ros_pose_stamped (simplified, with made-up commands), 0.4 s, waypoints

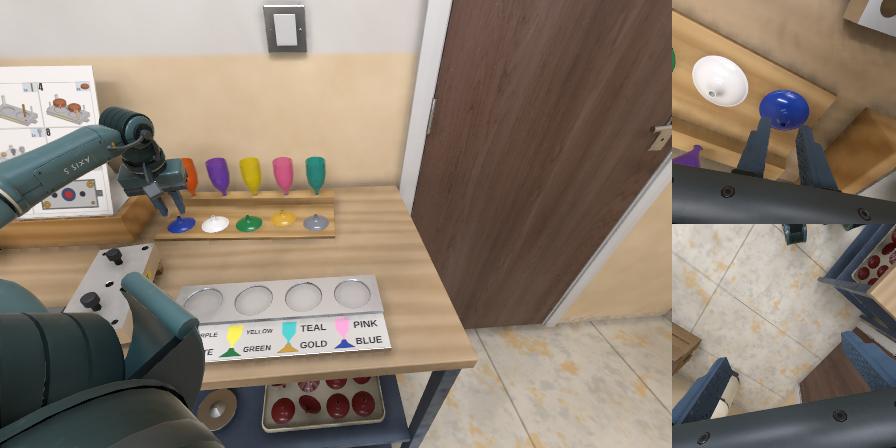R 378 -247 333, 0 0 -100, 0 100 0, 110. L 340 665 69, 16 19 -97, -77 64 0, 26. Base. Head 35 38. Camera 100 49 451, 65 45 -61, 57 -82 0
right_pose: {position: {x: 0.3776, y: -0.2470, z: 0.3329}, orientation: {x: 0.000, y: 1.000, z: 0.000, w: 0.000}}
right_gripper: {position: 0.1100}
left_pose: {position: {x: 0.3398, y: 0.6645, z: 0.0693}, orientation: {x: -0.423, y: 0.898, z: 0.053, w: 0.111}}
left_gripper: {position: 0.0262}
base: {forward: 0.0000, left: 0.0000, turn_left: 0.000}
head: {pan: 0.603, tilt: 0.662}

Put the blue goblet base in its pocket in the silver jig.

right_pose: {position: {x: 0.3777, y: -0.2472, z: 0.3328}, orientation: {x: 0.000, y: 1.000, z: 0.000, w: 0.000}}
left_pose: {position: {x: 0.3412, y: 0.6678, z: 0.0589}, orientation: {x: -0.423, y: 0.898, z: 0.053, w: 0.113}}
